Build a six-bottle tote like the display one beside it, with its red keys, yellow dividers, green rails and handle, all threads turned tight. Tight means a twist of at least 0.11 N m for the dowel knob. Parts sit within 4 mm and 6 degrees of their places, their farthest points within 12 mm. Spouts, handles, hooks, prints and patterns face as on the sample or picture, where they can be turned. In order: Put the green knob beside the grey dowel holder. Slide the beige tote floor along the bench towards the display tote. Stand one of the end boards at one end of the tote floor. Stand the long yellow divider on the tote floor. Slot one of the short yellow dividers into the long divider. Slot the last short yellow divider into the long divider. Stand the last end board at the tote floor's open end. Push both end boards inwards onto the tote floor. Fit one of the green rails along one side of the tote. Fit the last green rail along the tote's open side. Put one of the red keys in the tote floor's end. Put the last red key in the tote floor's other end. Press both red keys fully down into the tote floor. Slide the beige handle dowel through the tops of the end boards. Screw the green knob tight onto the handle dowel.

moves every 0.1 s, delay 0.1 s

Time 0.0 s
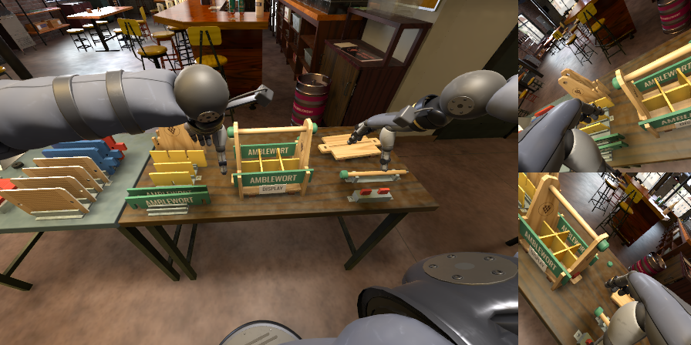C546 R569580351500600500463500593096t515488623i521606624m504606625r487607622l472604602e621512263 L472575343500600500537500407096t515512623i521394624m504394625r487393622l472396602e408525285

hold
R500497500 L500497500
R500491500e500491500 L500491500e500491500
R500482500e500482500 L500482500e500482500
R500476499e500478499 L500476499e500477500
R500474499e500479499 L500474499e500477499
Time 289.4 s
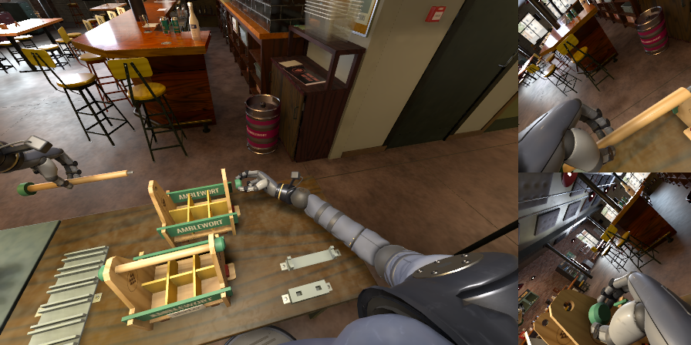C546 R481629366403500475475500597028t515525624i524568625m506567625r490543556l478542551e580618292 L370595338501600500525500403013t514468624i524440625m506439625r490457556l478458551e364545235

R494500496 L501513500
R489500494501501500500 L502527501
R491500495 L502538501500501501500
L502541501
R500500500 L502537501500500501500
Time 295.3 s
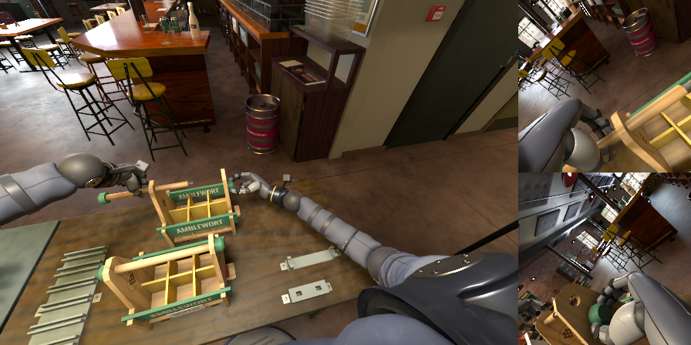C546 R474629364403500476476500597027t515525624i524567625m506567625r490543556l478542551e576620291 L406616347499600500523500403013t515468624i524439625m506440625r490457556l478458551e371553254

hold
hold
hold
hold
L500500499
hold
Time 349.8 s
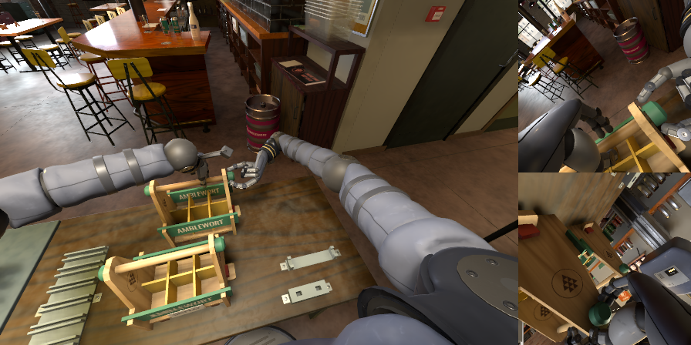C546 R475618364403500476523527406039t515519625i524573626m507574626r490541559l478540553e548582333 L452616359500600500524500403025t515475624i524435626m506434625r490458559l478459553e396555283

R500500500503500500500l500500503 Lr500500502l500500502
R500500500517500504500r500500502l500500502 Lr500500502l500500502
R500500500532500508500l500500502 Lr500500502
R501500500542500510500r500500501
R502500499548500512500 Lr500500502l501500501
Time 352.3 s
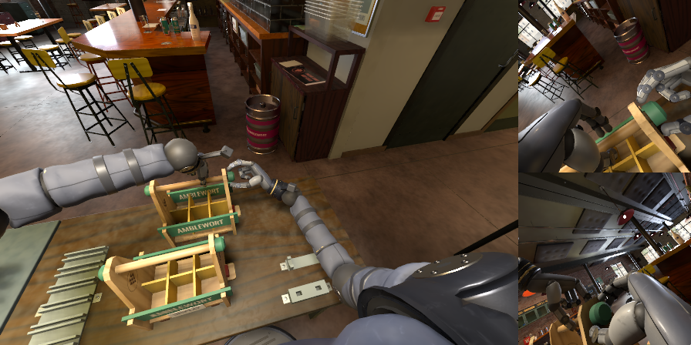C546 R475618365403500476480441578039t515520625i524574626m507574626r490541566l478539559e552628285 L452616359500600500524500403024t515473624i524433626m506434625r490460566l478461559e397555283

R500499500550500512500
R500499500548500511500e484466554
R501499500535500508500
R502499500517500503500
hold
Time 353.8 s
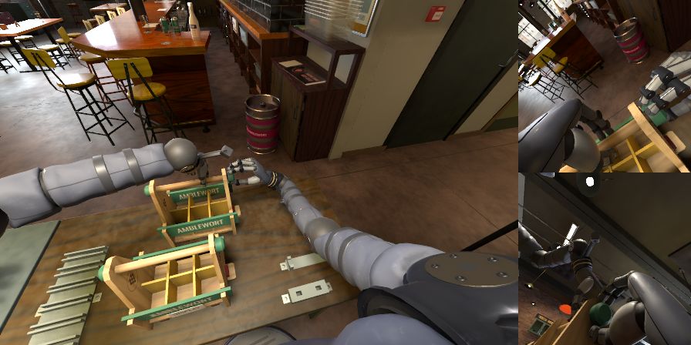C546 R475617364403500476499400504039t515520625i524574626m507574626r490541566l478539559e539614309 L452616359500600500524500403016t515472625i524442626m506441626r490460566l478461559e396555283

Lt501486497i499507498m500504498r500500499l501500499
Lt502476492i498513496m500508495r500500497l501500497
Lt503472489i497516494m499512493
Lr500500497
Lt502473490i496517494m499513494r500500497l501499497
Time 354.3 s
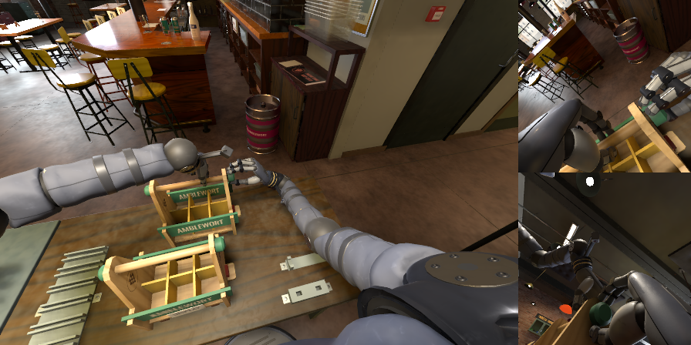C546 R475617364403500476499400504039t515520625i524574626m507574626r490541566l478539559e539614309 L452616359500600500524500403012t515470624i525443626m506442625r490460564l479461557e396555283

hold
Lr500500497
Li495516493r500499497l500500498
Rt500506500i500494500m500494500
hold
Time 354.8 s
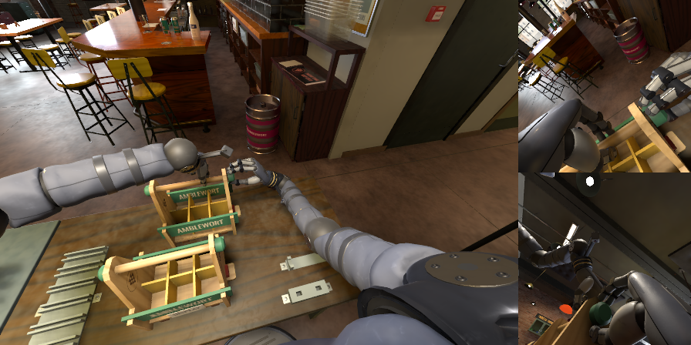C546 R475617364403500476499400504039t515520625i524574626m507574626r490541566l478539559e539614309 L452616359500600500524500403012t515470624i525443626m505443625r490460560l479460554e396555283

Ri500494500m500494500 Lt504472490r500499498l500499498
Rt500500499i500493500m500494500
Ri500498499m500494499
Rt500506499i499497499m500498499 Lr500499499l500499499
Rt501512498i499496498m499497498r500500498l500500499
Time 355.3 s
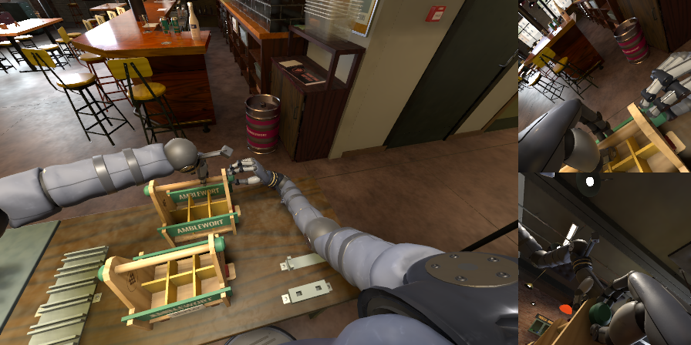C546 R475617365403500476499400504030t515522624i524567626m507567626r490541566l478539559e539614309 L452616359500600500524500403012t515470624i523443626m505443625r490459557l478459551e396555283

Rt501517497i499494499m499495498r500500497l501500497
R500500500496500499500t501513498
R500500500479500495500m500495498r500500497
R500499500461500491500t501512497i499493498r500500497l501500498e518531456
R500500499451500488500t501513497m500494498l500500498
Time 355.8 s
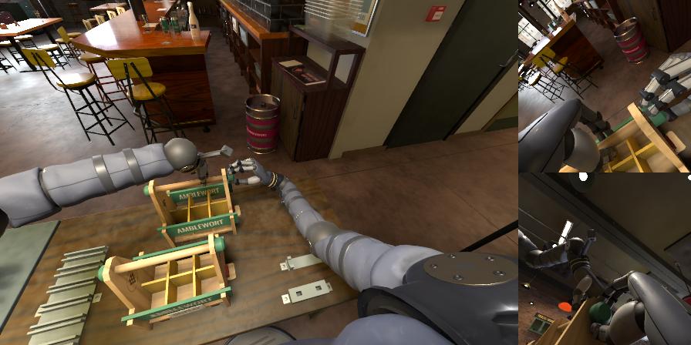C546 R475618364403501476495401517028t515525625i524568626m506567626r490540563l479539556e540618304 L452616359500600500524500403012t515470624i523443626m505443625r490458556l478459551e397555282

R501499499451500488500i499492498r500500497l500500498
R501499500467501493500m500494498l500500498
Rr500501497l500501498
hold
hold
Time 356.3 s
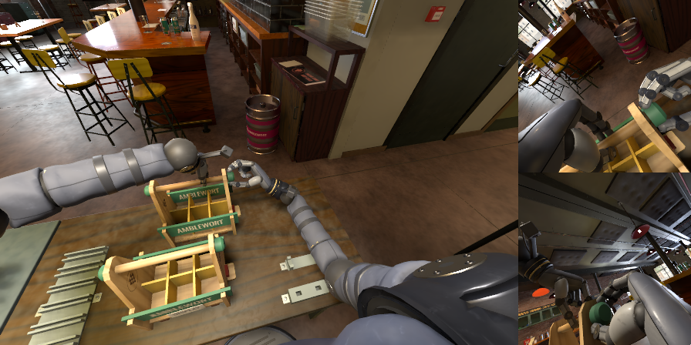C546 R475618365403500476482433572027t515524624i524567625m506567626r490540559l479540553e550628287 L452616359500600500524500403012t515470624i523443626m505443625r490458556l478459551e396555283

R500500500479500494500t502514497r499501498l500501499e523502492
R500500500459500489500e551497493
R501500499455500489500
R501500500459500491500e562474521
R500500501465501492500
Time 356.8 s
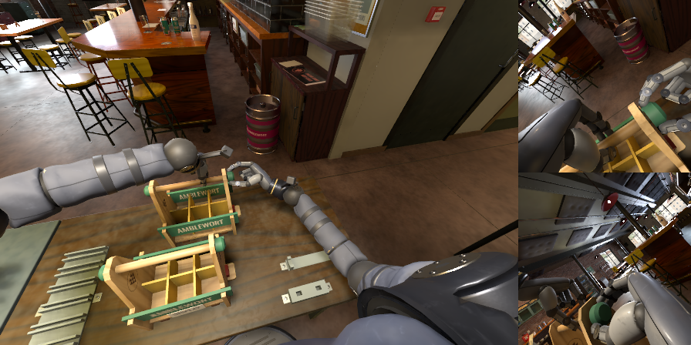C545 R475618365403501475476474593027t515524625i525567626m506567625r490542556l478541552e567626286 L452616359500600500524500403012t515470624i523443626m505442625r490458556l478459551e396555283

R500500501479501495500
R501500500
hold
Lt503473489r499499499
R500500500497500499500t504514497i498493498r500501499l500501499
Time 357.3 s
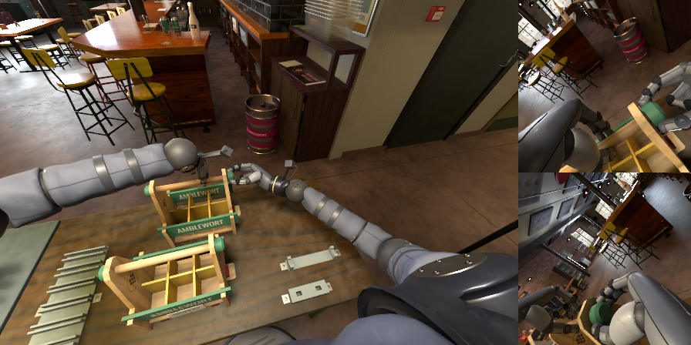C546 R475618364403500476476507597027t514525624i525567626m506567626r490542556l478541552e582616295 L452616359500600500524500403012t515470624i523443626m505442625r490458556l478459551e397555283

R499499500487500497500
R499499500477500494500
R500500500473500493500e526441545
R502501501476500494500
R502501500486500496500t506514497
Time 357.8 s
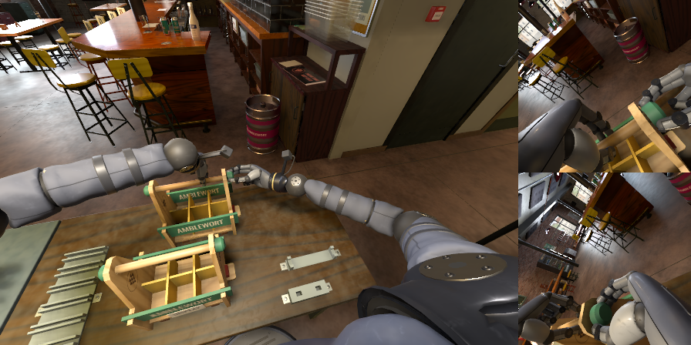C546 R474617364403500476477534591028t513525624i524567625m506567626r490543555l478542551e591599308 L451616359500600500524500403012t514469624i523443626m505442626r490457556l478458551e396555283

R501500500
Lt503475491
hold
Rt504509498i499496499m500496498
Rt501501500i500499500m500499500
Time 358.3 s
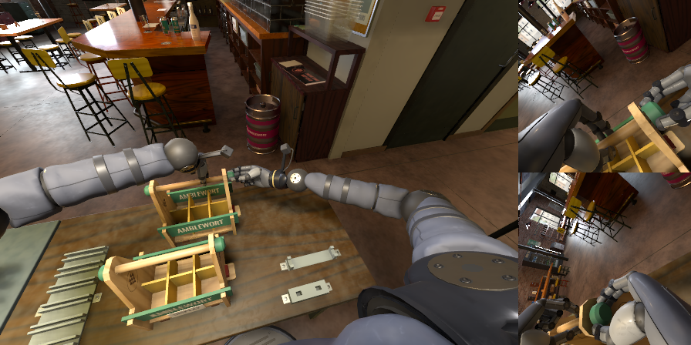C546 R475617364403500476479546586028t513525624i524567625m507568626r490543555l478542551e593591313 L452616359500600500524499403012t514469624i523442626m505442626r490457556l478458551e397555283

Rt500499500i500501500m500501500
Rt500498500i500503500m500502500
Rt501497500i500504500m500504500
R500500500t501494500i500506500m500507500r500499502l500499501
Rt502495500i500506500l501497503
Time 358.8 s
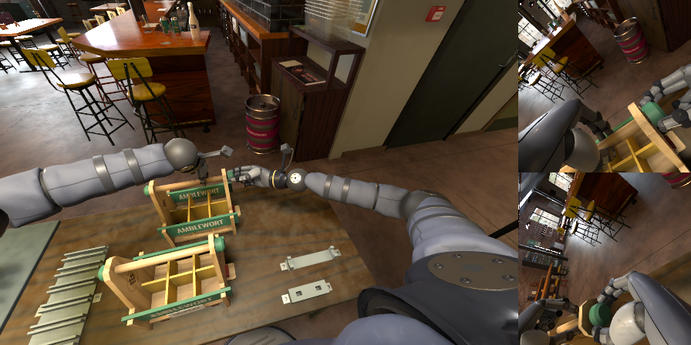C546 R475618365403500476479546586035t513521624i524571626m507571626r490543555l478542551e593591313 L452616359500600500524500403012t514469624i523443626m505442626r490457556l478458551e396555283

Rt502497500r500500505l501497504
Rr500499504l500499504
Rm500500499r500499507l500500503
hold
Rt500501500r500499504l501500502
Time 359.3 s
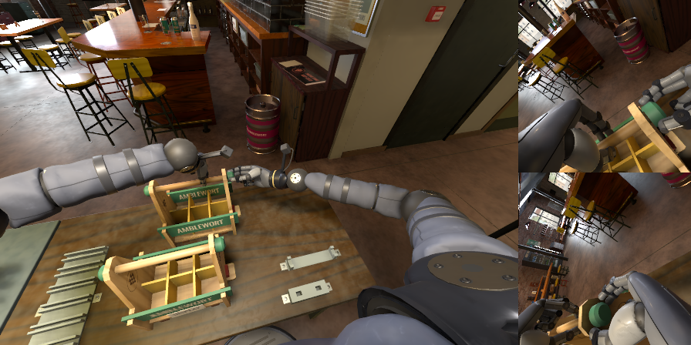C546 R475618365403500476479546586044t515517624i524576626m507576625r490541563l478540556e593591313 L452616359500600500524500403012t514469624i523443626m505442626r490457556l478458551e396555283

Rr500500502
Rl500500502
Rl500500502
Lt502484495i499510496m500508496
Lt500497499i500502499m500502499
Lt500501500i500499500m500499500
Lt500502500i499497500m500497500
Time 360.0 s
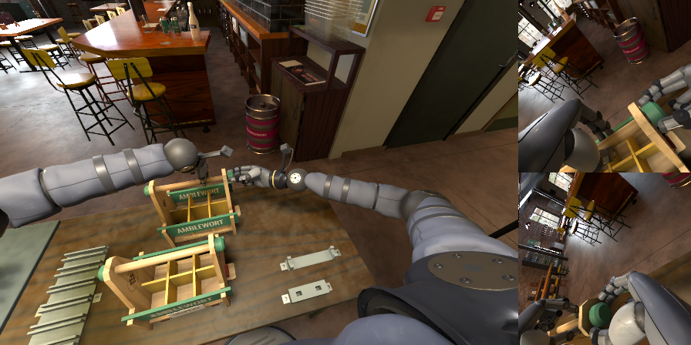C546 R475618364403500476479546586043t515518624i524576626m507576625r490540566l478540559e593591313 L452616359500600500524500403013t514470624i524442626m505442626r490457556l478458551e396555283

Lt500503500i499496500m500496500
Lt500505500i500492500m500492500r500501501l500501501
Li500493500m500494500r500501502
Lt501500500i501496499r500502506l500501504
Lt501497500r500501504l501501504
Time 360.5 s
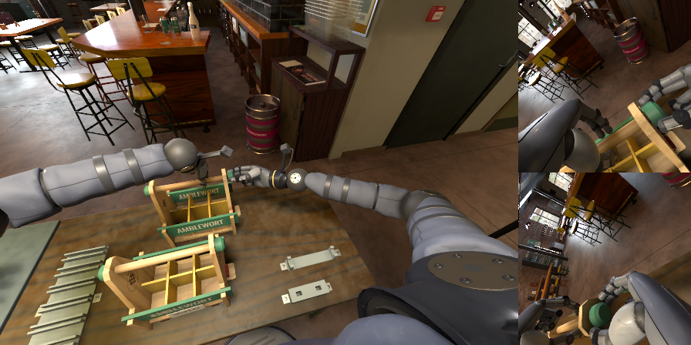C546 R475618364403500476479546586043t515518624i524576626m507576625r490540566l478540559e593591313 L452616359500600500524500403026t514476624i523434626m505434626r490458557l478459551e396555283

Lm501500499l501501506
Lm501500500r500502503
L500501500r500502504l501501504
L500502500l500500502
Lr500500502
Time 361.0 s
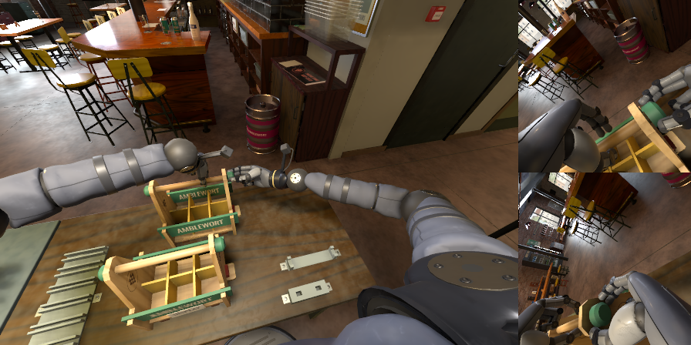C546 R475618364403500476479546586043t515518624i524576626m507576625r490540566l478540559e593591313 L452616359500600500524500403024t515473624i524434625m506434625r490461563l479461558e396555283

Lr500499501l500500501
Lr500499501
Lr500499501
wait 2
Lt500496500i500504500m500506499
hold
Lt500498500i500504500m500505500
